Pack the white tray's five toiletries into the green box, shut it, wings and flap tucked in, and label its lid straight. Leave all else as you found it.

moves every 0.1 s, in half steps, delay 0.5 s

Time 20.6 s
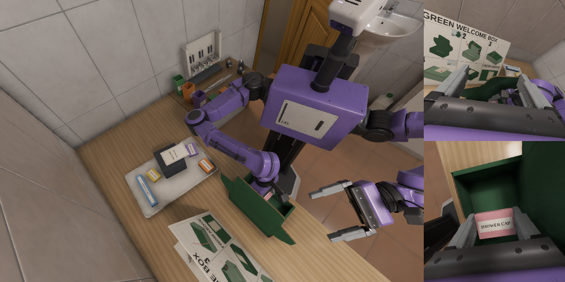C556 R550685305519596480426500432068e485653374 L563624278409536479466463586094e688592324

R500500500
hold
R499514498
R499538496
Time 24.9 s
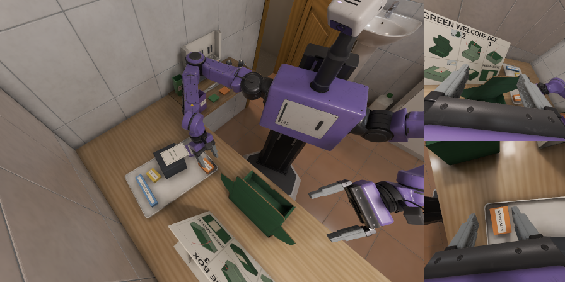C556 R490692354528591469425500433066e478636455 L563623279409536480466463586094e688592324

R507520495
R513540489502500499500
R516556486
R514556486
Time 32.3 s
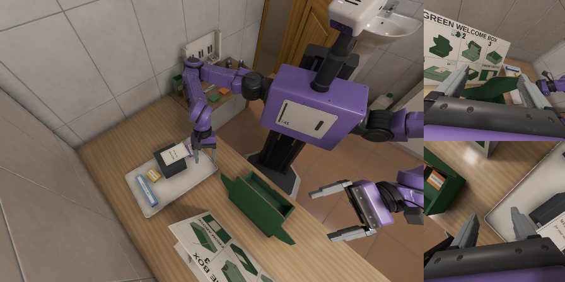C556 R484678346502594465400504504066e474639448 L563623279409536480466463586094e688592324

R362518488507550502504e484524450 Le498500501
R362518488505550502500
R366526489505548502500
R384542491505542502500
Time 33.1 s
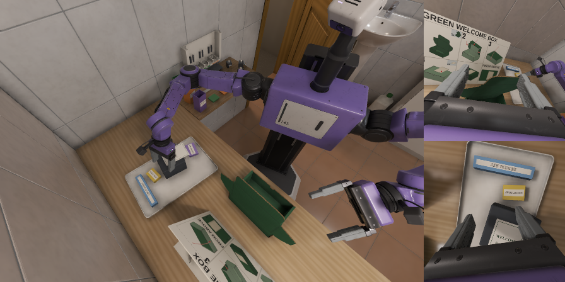C556 R438683343485596476418502557078e470644436 L563623279409536479466463586094e688592325

hold
hold
hold
hold
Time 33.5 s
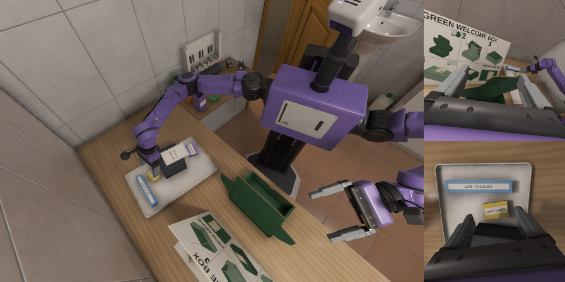C556 R427693343483596480427501568079e469647431 L562624278409536479466463586094e688592325

hold
hold
hold
R499520498
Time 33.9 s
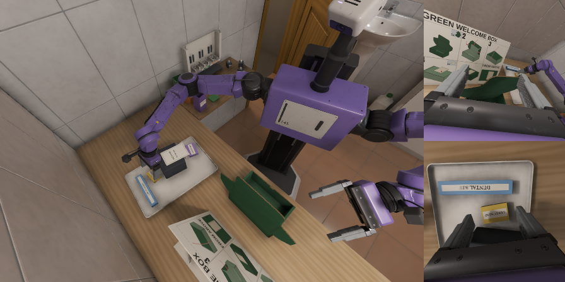C556 R426696342482596480427500569081e469648431 L563623279409536480466463586094e688592325

R498540494501498502500
R495556491
R493554488
R492544490
R495532491
R497520497
R499510498
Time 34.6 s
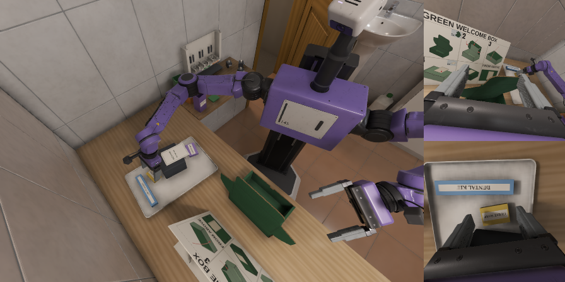C556 R426701342481596480427500568081e469649430 L563623279409536480466463586094e688592325

hold
hold
R500500500500500500472
hold
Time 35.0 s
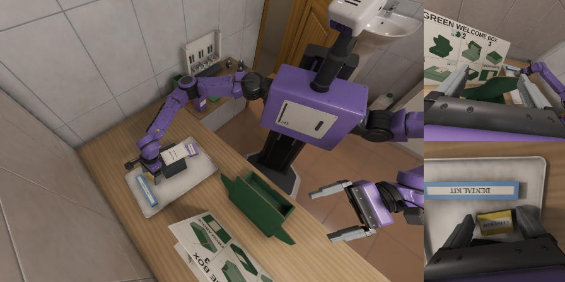C556 R425707340481596480427500568081e469650428 L563623279409536480466463586094e688592325

hold
hold
R500498500500500500491
hold
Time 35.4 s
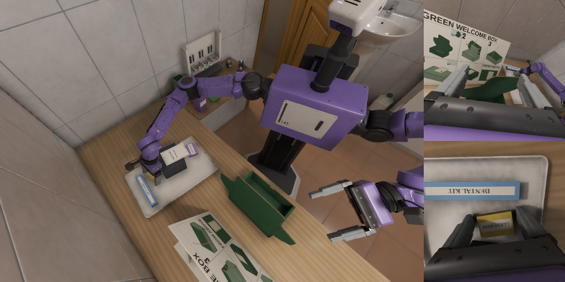C556 R425708340481596480427500568062e469651428 L563623279409536480466463586094e688592325

hold
R500500500
R500496500
R500474500e501500502
R500444500e501496502
R500408500
R503382501
R515368501500496500500
R535372502500492500500
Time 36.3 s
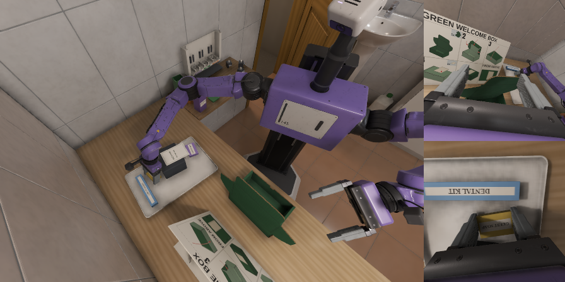C556 R425707340481596480427500568061e469651428 L563624279409536480466463586094e688592324

R569396503500482500500
R601428504500472500500
R627458505502464499500
R639474507501460497500
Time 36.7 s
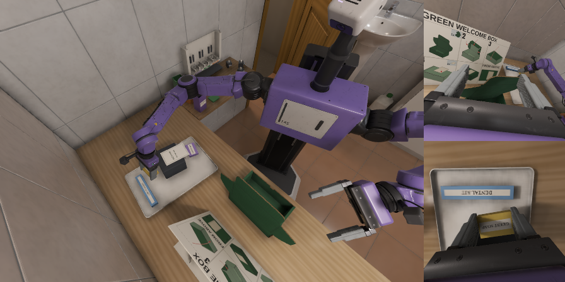C556 R425690340481596480426500568061e469647428 L563624279409536480466463586094e688592324

R645484507501458497500
R647488506501458497500
R647488506501458497500
R647488506501460497500e503500508
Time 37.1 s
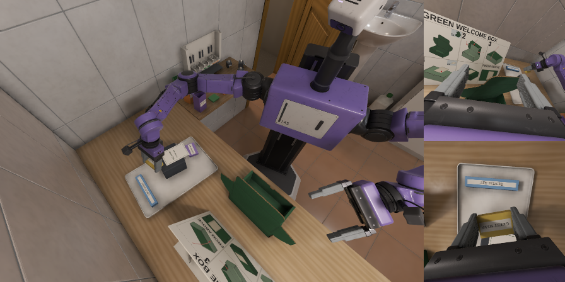C556 R439675341483596477418499558061e469643432 L563624279409536480466463586094e688592324

R648488508499458498500e500502500
R647488506500458500500e498504490
R648488504500458500500e494502479
R647490500501458497500e493506456
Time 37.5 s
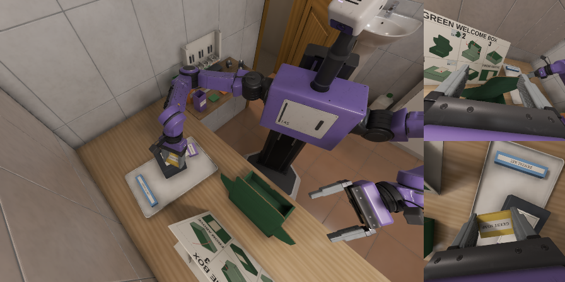C556 R463672342489596474407499537061e470641437 L563623279409536480466463586094e688592324

R647496489501456497500e488510438
R644502475501454497500e488518409
R641508460499454498500e491524388
R635516445499454498500
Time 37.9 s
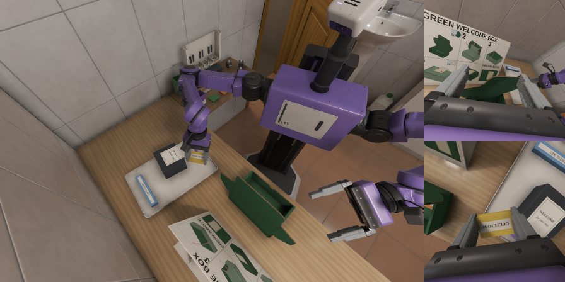C556 R487670343495596472401499515061e470642436 L563623279409536479466463586094e688592325

R626522431499454498500
R615528418500454500500
R604534407500456500500
R597538399499458498500
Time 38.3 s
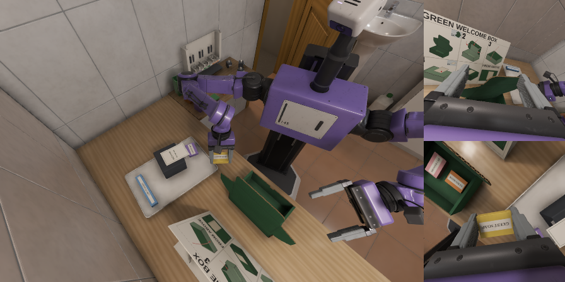C556 R510670340502596473401499489061e468644423 L563624279409536479466463586094e688592325

R592540394497458499500e551522377
R587540394497458499500
R582540398497460499500
R577538406497464499500
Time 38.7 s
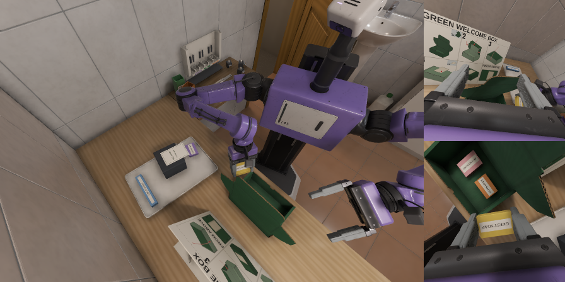C556 R530674327509596475407500464061e471647400 L563623279409536479466463586094e688592325

R563532422497470499500
R548524440497478499500
R529514464
R515506482498494501500
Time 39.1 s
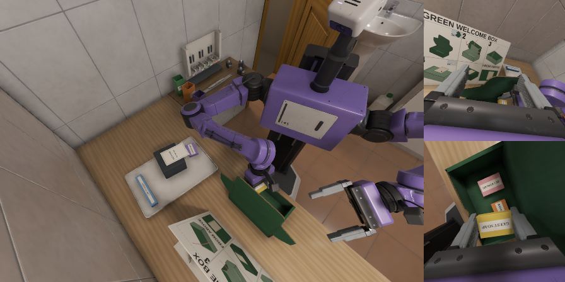C556 R544681310515596478418500443061e480650380 L563624278409536479466463586094e688592325

hold
hold
hold
R497522497
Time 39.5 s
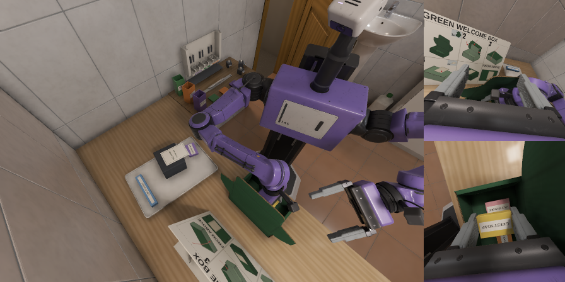C556 R554685299519596480427500432061e487651370 L563624278409536479466463586094e688592325

R496544495
R495568493
R495576493499500498500e503546509
R496572495
R497558497
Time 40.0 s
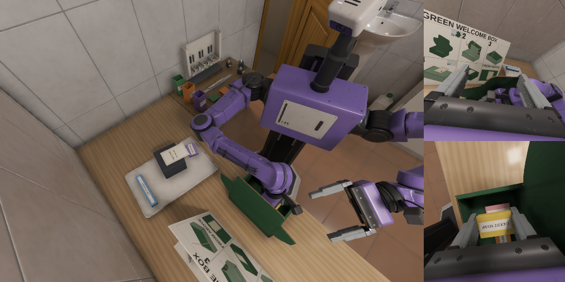C556 R554685298519596480427499431061e488651370 L563623279409536480466463586094e688592325

R500542500
R500528500
R501516502
R500508500500500500510
